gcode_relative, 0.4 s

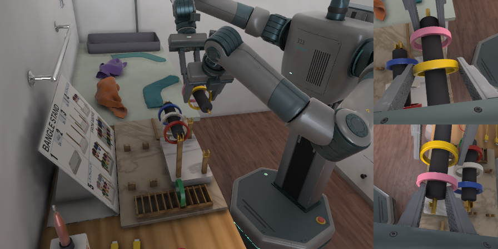R 578 -123 274, 19 57 -80, 95 -32 0, 35. L 604 -42 264, -18 -54 -83, -95 31 0, 79. Base. Camera 1072 590 682, -46 -69 -56, -85 53 4

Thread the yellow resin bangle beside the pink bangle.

T1 G91 G1 X0.0 Y0.0 Z0.0 A0.0 B0.0 C0.0 S0.0
T2 G91 G1 X-0.4 Y-1.8 Z-1.7 A0.0 B0.0 C0.0 S69.2
